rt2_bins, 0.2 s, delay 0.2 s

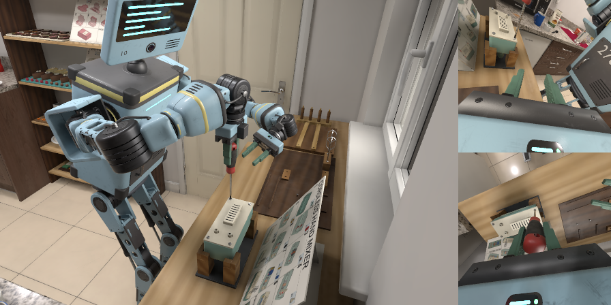R 466 -171 293, -1 0 -100, 12 99 0, 33. L 476 24 183, -46 -81 -36, -88 40 24, 42. Base. Camera 714 -910 760, -28 82 -50, 94 33 2

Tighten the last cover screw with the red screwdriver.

0 129 128 128 129 128 38 254 128 128 128 128 128 128 157 128 128 128
